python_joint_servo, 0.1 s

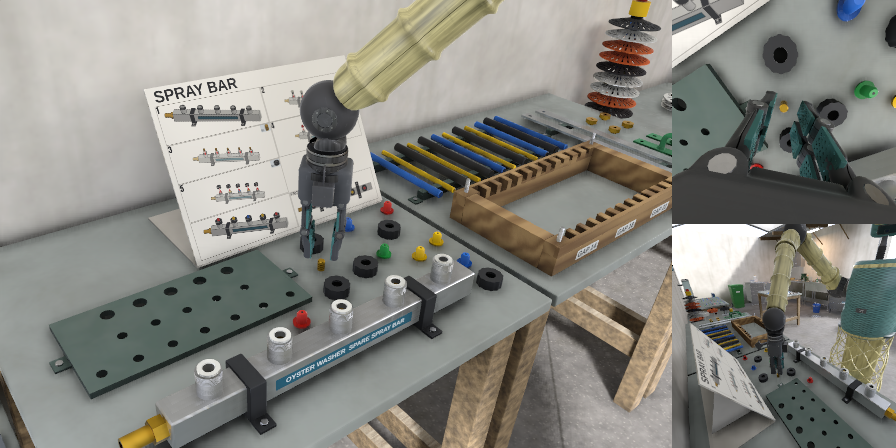R joints 129 10 20 93 -32 -44 86, 806 -140 56, -1 0 -100, -83 -56 1, 30. Torso joints 633. Base. Camera 273 530 613, 52 -68 -52, -77 -63 6
arm.servo_j([2.244, 0.174, 0.349, 1.619, -0.566, -0.765, 1.496])
arm.gripper.move(0.030)
torso.move(0.633)
base.move(0.000, 0.000, 0.000)

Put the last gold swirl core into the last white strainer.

arm.servo_j([2.226, 0.171, 0.345, 1.618, -0.573, -0.746, 1.502])
